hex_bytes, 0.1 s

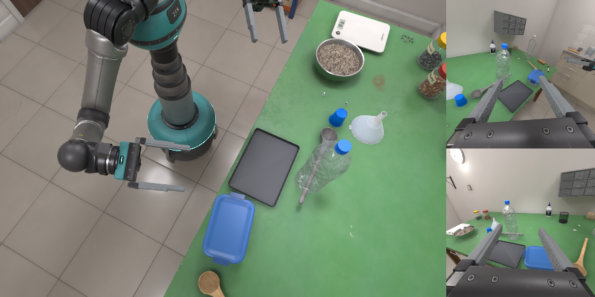R -85 594 203, 99 13 -8, -10 20 -98, 80. L 128 563 556, 17 29 -94, -92 -29 -26, 80. Camera 908, 1 92 39, 100 -1 0

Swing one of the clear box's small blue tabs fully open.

8028008008008027FF7997FF8008008007FF7FE000
